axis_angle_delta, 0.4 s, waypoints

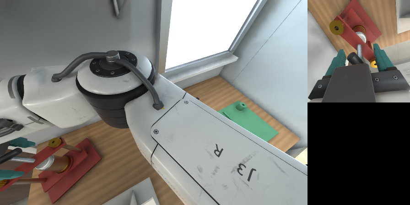R 594 566 247, 0 0 -100, -99 -17 0, 70. Base. Head -6 54. Camera 515 188 583, 58 -6 -81, -10 -99 0

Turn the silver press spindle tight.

position: -0.1 -0.1 -0.1; gripper: 2.1
base: 0.0 0.0 0.0
